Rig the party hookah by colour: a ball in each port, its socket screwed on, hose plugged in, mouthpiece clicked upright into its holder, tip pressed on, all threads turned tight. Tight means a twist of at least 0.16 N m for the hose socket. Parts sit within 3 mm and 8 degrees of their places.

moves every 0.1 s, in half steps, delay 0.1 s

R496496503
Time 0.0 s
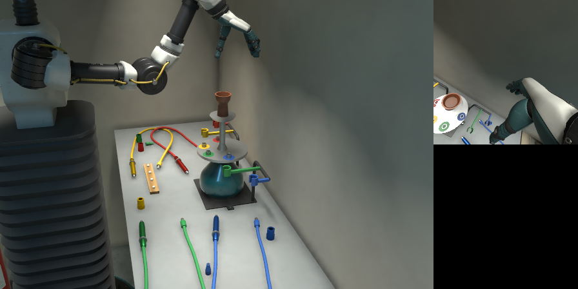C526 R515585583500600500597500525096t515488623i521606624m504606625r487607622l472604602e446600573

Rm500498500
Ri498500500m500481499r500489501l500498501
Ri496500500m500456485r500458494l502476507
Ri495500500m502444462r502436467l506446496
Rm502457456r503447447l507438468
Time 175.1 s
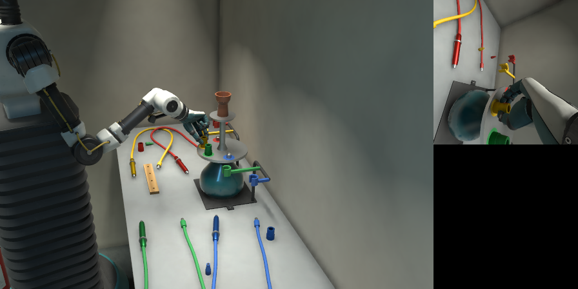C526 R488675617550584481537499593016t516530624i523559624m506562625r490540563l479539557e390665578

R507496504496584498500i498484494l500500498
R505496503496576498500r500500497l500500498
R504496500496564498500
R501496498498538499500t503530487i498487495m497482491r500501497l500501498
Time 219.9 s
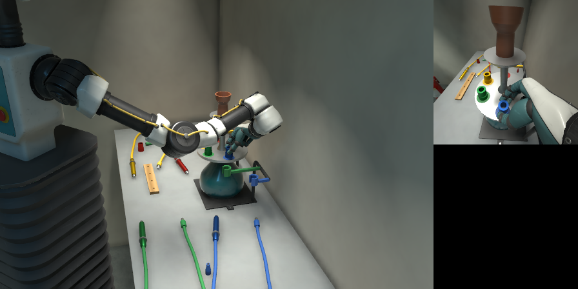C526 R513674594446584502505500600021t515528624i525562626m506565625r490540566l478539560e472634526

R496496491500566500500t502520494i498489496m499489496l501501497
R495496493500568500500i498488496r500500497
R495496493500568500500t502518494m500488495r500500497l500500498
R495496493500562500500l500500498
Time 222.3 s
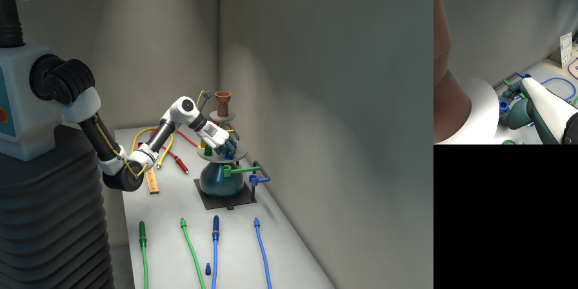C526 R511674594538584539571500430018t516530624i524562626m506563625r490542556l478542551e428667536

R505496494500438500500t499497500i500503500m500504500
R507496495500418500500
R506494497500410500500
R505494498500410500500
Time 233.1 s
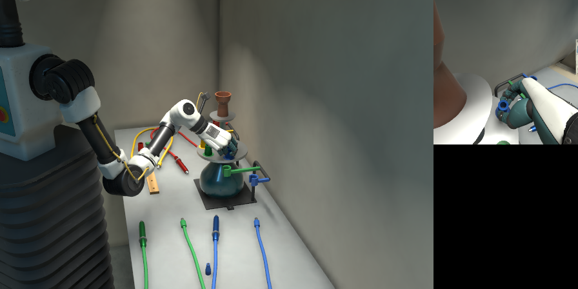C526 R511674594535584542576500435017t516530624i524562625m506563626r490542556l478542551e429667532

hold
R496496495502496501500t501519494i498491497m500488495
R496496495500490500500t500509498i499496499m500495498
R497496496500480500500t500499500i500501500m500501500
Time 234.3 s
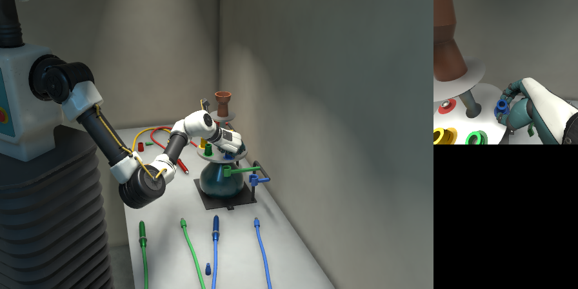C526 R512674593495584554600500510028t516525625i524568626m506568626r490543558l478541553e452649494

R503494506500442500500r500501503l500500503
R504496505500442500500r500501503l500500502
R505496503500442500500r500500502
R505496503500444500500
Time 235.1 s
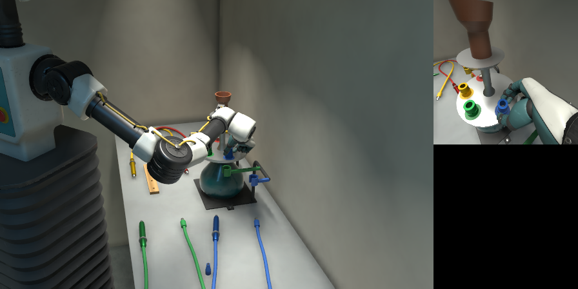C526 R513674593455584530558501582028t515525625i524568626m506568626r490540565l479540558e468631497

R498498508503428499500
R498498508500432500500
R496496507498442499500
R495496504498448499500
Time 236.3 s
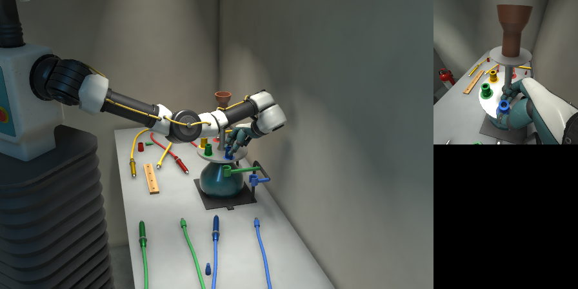C526 R512674594446584491484500599028t515525625i524568626m506568626r490540566l479539559e473628541

R496496495499518497500t500506500i500494500m500494500
R497496494499528497500t500502499i500498499m500499499
R497496492500544500500t501510497i499495498m500495498r500500499l500500499
R497498492502558501500t502518494i498491497m500491496r500500497l501500497
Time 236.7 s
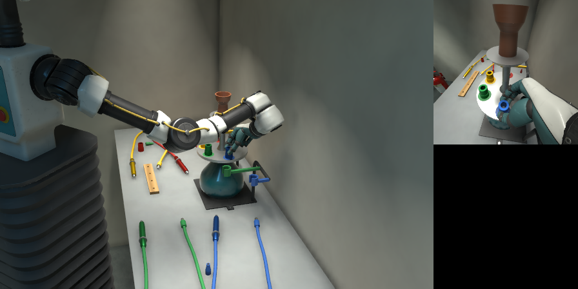C526 R512674594446584497496501600020t515529625i524563626m506565626r490540566l479539559e472633532

R496496491500566500500t503523492i498488496m499488495
R496496491500568500500t503521493r500500497
R496496491500568500500r500500497l501501497
R497498492500566500500
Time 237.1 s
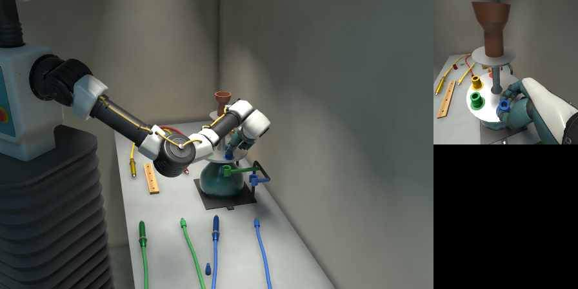C526 R512674594450584521539501592018t514531624i524563625m506565626r490540563l479539557e469634506

R497498494500562500500r500500497
R495498493500558500500r500500497l500500498
R494498495500556500500
R494498495500556500500
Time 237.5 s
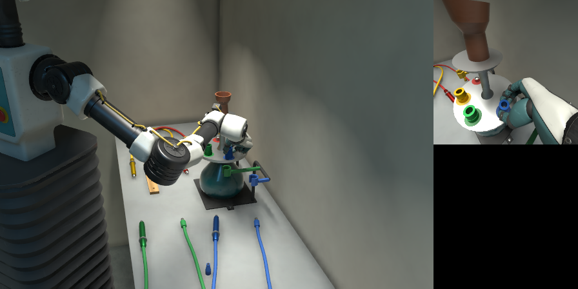C526 R512674594464584541575500566018t515531624i524563625m506565626r490540560l479540554e466629490

R492498494500560500500r500501498l500501498
R491498495500564500500
R491496495500570500500
R491496495498576499500
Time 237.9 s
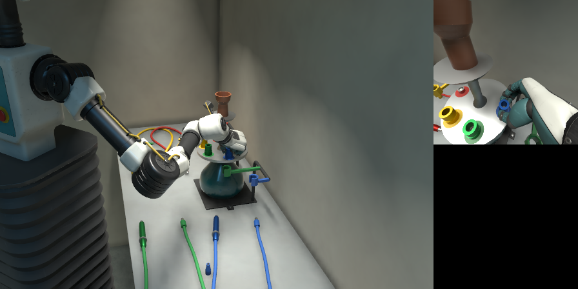C526 R511674594484584552596500529018t515532624i524563626m506565626r490541557l479541552e458640488

R493498496498582499500m500487495r499501499l500501499
R492498498500586500500
R489498499499588502500
R490496502499584502500m500490495r500502499
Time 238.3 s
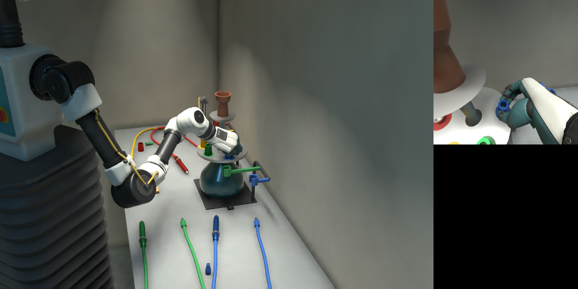C526 R511674593515583553596500473018t516530624i524563625m506563625r490541556l478542551e438663511

R490496502497574501500
R491496500498548499500
hold
hold
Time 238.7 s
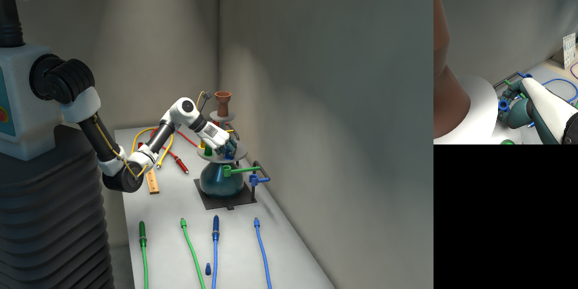C526 R511674594539584538571500429018t516530624i524563625m506563625r490543555l478542550e428667536

R497496496500496500500t501519494i498489497m500491497
R497496496500490500500t500509498i499495499m500496499
R498496495500478500500t500499500i500501500m500501500
R500496496500462500500t499498500i500503500m500503500
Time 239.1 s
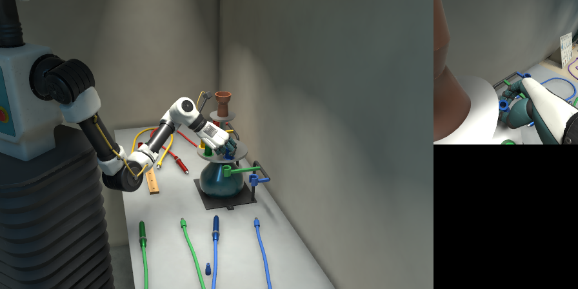C526 R511674594538584539571500430018t517530625i525563626m506563625r490543555l478542550e428667536

R504496493500440500500t499496500i500504500m500505500
R507496495500418500500
R506496497500408500500m500502500
R504494500502408501500
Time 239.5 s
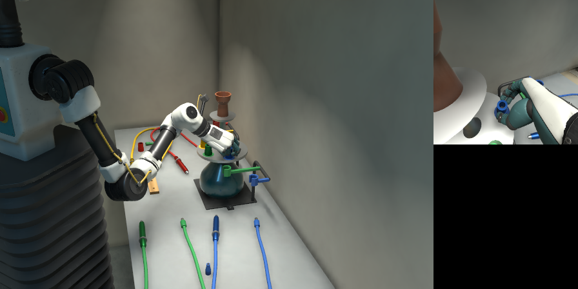C526 R512674593521584550592500462026t516526625i525567626m506567625r490543555l478542550e436665516

R503494504502412501500
R500494504500420500500r500498504l501498502
R499494506500432500500t499500499r500499503l501498505
R501494507501438503500i499501500r500498507
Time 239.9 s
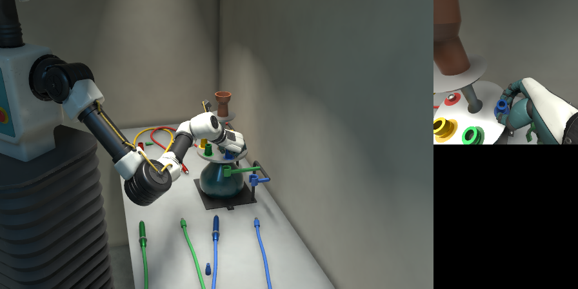C526 R512675593488584552597500522027t516525625i525567626m506567625r490543556l478541551e456643490

R502496505501440503500r500500504l500499503
R504494505500442500500r500500504
R504494505501444498500r500500502l500500502
R502494505501444498500r500500502l500500502
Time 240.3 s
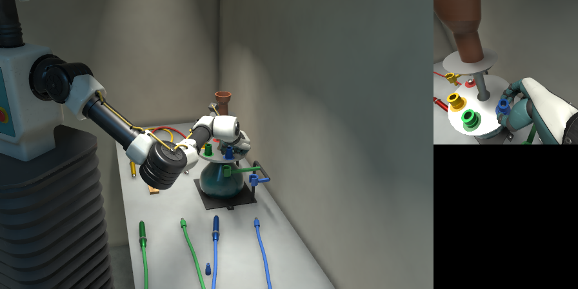C526 R512675593466584542579501561028t515525624i524568626m506567625r490541562l479539555e466630489

R500496504502444501500r500500502
R499496506500440500500l500500502
R500496509500434500500r500499501
R499496511501428498500r500499501
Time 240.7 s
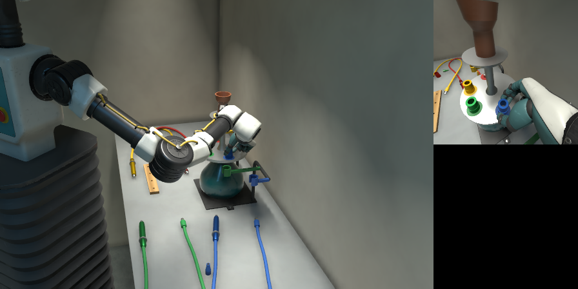C526 R512674593452584526548501588028t515525624i524568626m506567625r490541565l478539558e469633501

R495496509501432498500l501500501
R495496504500440500500r500500501
R496496503498446499500
R495494502498460499500
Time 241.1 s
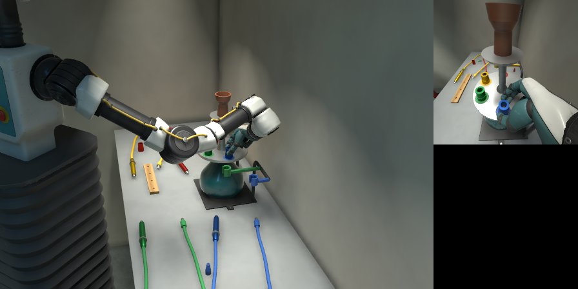C526 R512674594445584502503500600028t515525624i524568626m506567625r490540566l479539559e472634528

R493494501498480499500
hold
hold
hold
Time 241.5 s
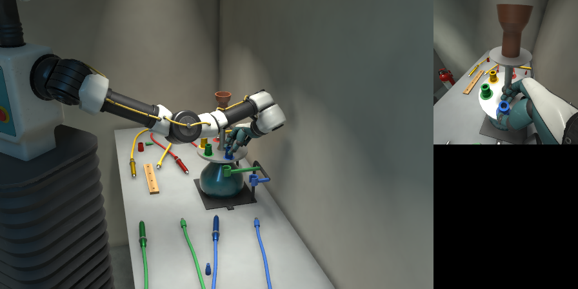C526 R512674595446584491484500599028t515525624i524568626m506567625r490540566l479539559e473629541

hold
R496496498500504500500t500503501i500493500m500496501
R496496498500510500500
R497496496500518500500t500504500i500493499m500496500
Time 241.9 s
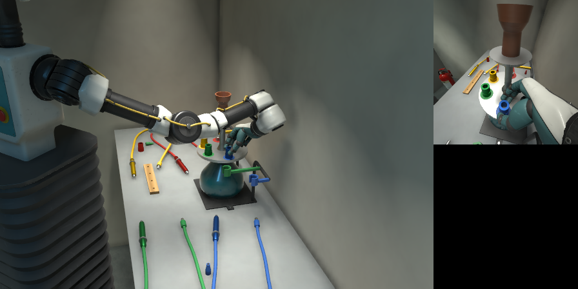C526 R512674594446584492485500599027t515526624i524567626m506567625r490540566l479539559e473629540

R497496494501526498500t500505500i500495500m500499500
R497496492501544498500t500505499i499496499m500497499
R498496490500558500500t501514496i498491497m500492497r500500498l500500498
R497496489500564500500t502523492i498487495m499487494r500500497
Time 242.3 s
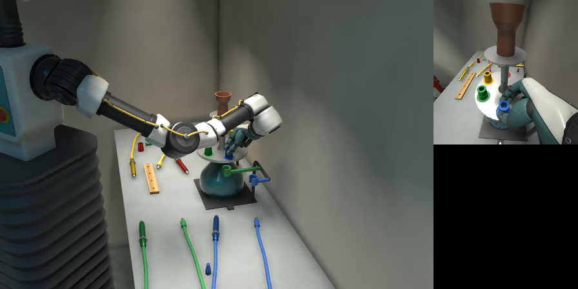C526 R512674594446584502505500600020t515529625i524562626m506565626r490541566l479539559e471634526

R496496491500568500500t503524491i498485494m499485493l501500497
R496496491500568500500t503522492r500500497
R496498491500568500500r500500497l501501498
R495498493500562500500l500500498
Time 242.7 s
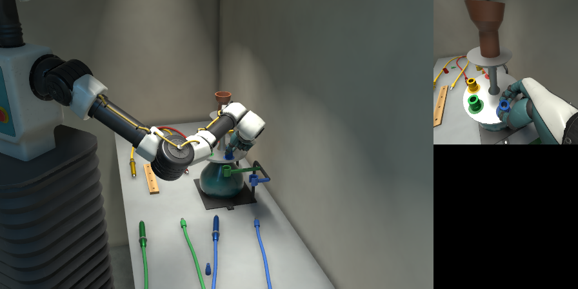C526 R512674594453584526550501587017t514532624i525562626m506564625r490540563l479539556e469633500

R495496493500558500500r500500497l500500498
R494496495500556500500
R492498494500556500500t504522492r500500497l500501498
R491498495500560500500
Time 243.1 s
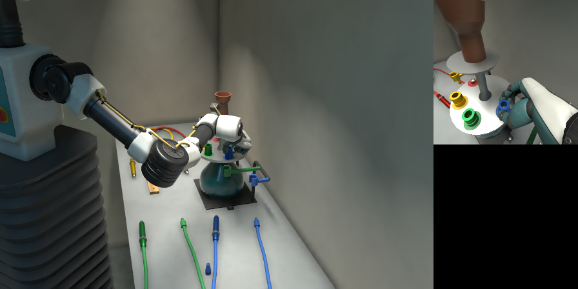C526 R512674594468584544581500558017t515531624i525562626m506564625r491540560l479539554e465630488

R491496495500564500500
R491496495500568500500i496485494r499501498l500501498
R491496495500576500500
R490496497500582500500
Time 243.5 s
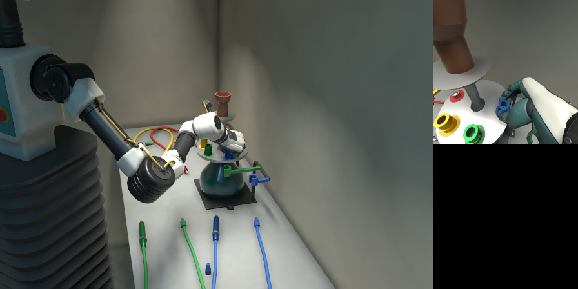C526 R512674594491584554599500517017t516531624i525562626m506564625r490540558l479541552e454646492

R490496497500586500500r500502499l500501499
R489496499498588499500
R488496498498584499500i497485495m499488495
R488496501500574500500
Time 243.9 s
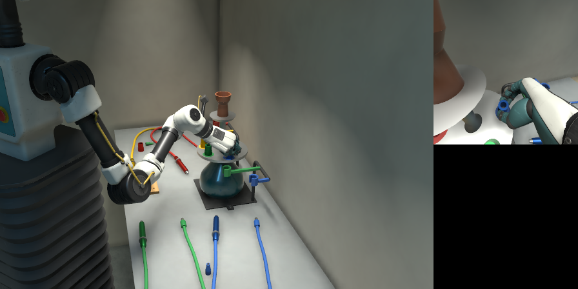C526 R512674594523584550591500458017t517530624i524561625m506563625r490542556l478542551e434665519

R489496499500550500500
hold
hold
R494496495499498502500t503521492i498487495m500489495
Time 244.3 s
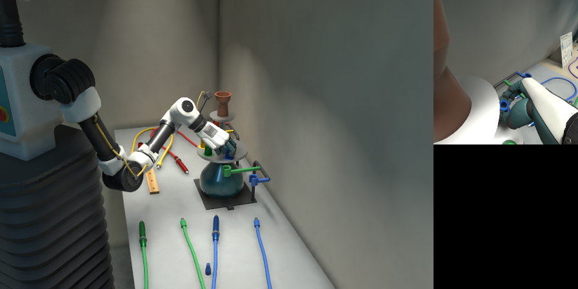C526 R511674594539584538570500429017t515530624i524561626m506563625r490543556l478542551e428667536

R494496495499492502500t501510497i499494498m500495498
R497496494499480502500t500499500i500501500m500501500
R498496495500464500500t500497500i499503500m500503500
R502496492500440500500t499496500i499504500m500505500
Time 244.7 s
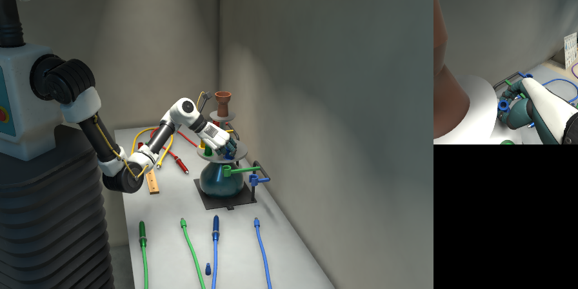C526 R511674594536584541575500434018t516529624i525562626m506563625r490543556l478542551e428667533

R505496494500420500500t499497500i499503500
R506496497500410500500m500502500
R504496500500410500500i500503499r500500503l500498503
R504496502500414500500r500499504l500499503
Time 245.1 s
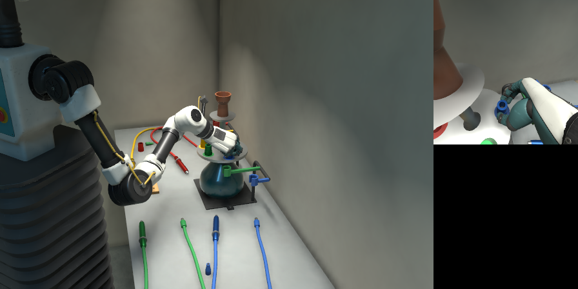C526 R512674593512584553598500478027t515525624i523566626m506568625r490543556l478542551e441661508

R503496504500422500500r500498507l501498506
R502496505500434500500t500501500l501499503
R502496505502440501500i500499500r500500504l500500502
R504496505500442500500i500499500r500500502l500500502
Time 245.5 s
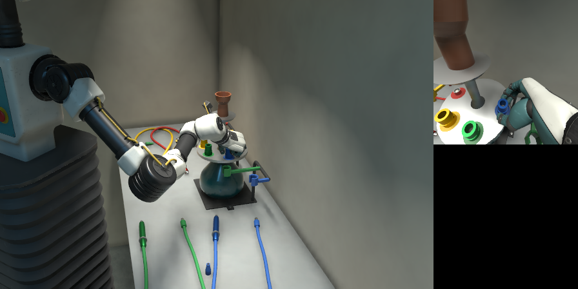C526 R511675593482584551594500533028t515525624i524569625m506568625r490541562l479540556e459639488

R507494504500444500500r500500502
R505494503500444500500
R503494504500444500500r500499501l500500501
R501496507500444500500r500499501l500500501
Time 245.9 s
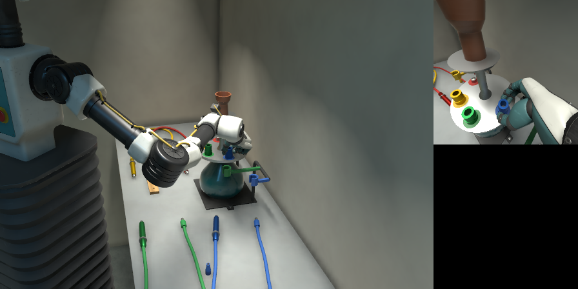C526 R512675593463584539573500568027t516526624i524568625m506568625r490541565l478540558e467629490

R500496509500438500500
R498496508500432500500
R496496507502448501500l501500501
R494496503500474500500
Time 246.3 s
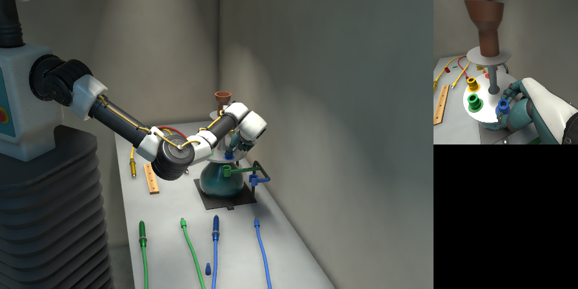C526 R513674594449584520537501593027t516526624i524568625m506568625r490540566l478540558e470635507

hold
Rl500499501
hold
hold
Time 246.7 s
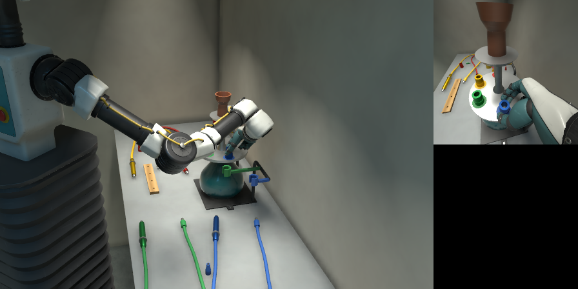C526 R512674594447584514526500597027t516526624i524568625m506568625r490540566l479540559e470635513

R499498502
hold
R500498500
hold
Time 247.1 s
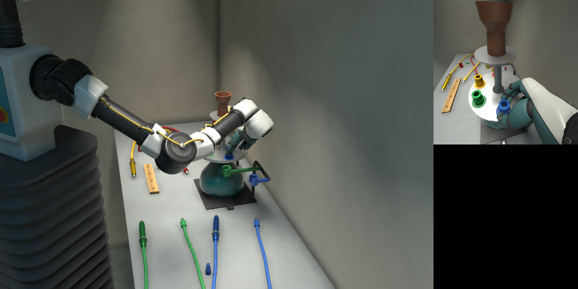C526 R512674594447584514526501597027t516526624i524568625m506568625r490540566l479539560e470636513

hold
R496496500500504500500t499502500i500498500m500498500
R496496500500510500500t499505500i500496500m500495500
R497496496501518498500i500496500
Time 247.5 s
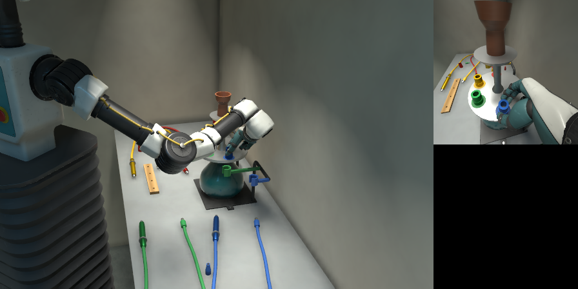C526 R512675594447584514527501596026t515526624i524567625m506568625r490540566l479539560e470636513

R498496495501526498500t500505500i500496500m500495500
R497498494500542500500t500501500i500501500m500499500
R495498493500556500500t501510497i499495499m500495498r500501499l500500498
R493498492500560500500t502519493i498491497m500491496r500500497l501500497
